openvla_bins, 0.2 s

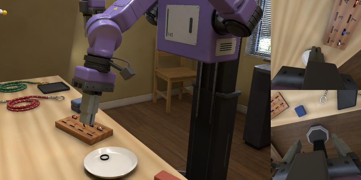R -145 -194 943, -2 95 31, -52 -27 81, 94. L -118 70 653, -20 97 10, 63 5 78, 4. Camera 353, 2 -95 -31

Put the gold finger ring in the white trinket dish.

128 128 128 128 128 128 255 151 139 102 112 124 140 0
